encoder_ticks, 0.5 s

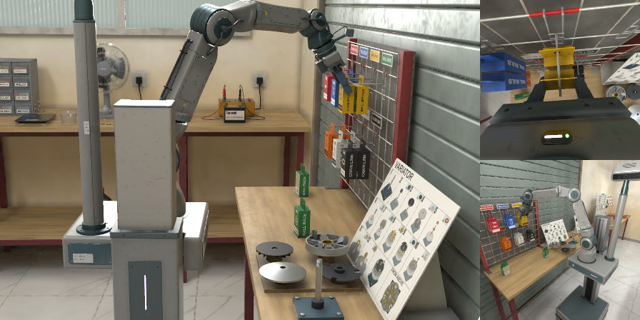R joints 82 18 30 80 -28 60 39, 320 -537 427, 4 -50 -87, -100 -8 0, 53. Torso joints 537. Base. Camera -1588 -234 674, 97 1 -24, 1 -100 1
2977,2254,2387,2958,1735,2731,2495,53,537,0,0,2048

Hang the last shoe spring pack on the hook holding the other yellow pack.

2975,2259,2385,2951,1732,2731,2494,50,537,0,0,2048
